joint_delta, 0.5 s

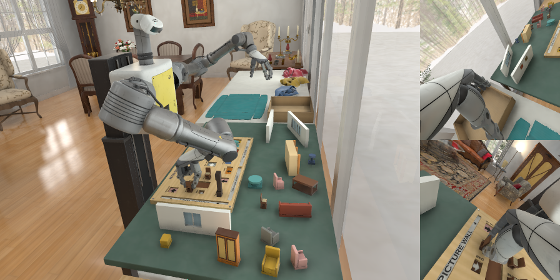R joints 82 82 -109 120 -64 81 44, 315 -327 45, -4 0 -100, -100 4 4, 6, tips 16 35 134, 18 65 135, 7 49 68, -11 46 60. L joints -5 81 34 115 99 -83 -8, 473 540 236, 0 0 -100, -87 50 0, 104, tips 9 10 133, 25 -112 135, 7 -113 135, -11 -113 131. Torso joints 638. Base. Camera 645 -1125 596, -26 87 -41, 96 25 -8

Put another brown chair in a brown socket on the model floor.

R495497499497496496498494t501507498i501493497m500500500r500500500 Lt500500500 B500500500
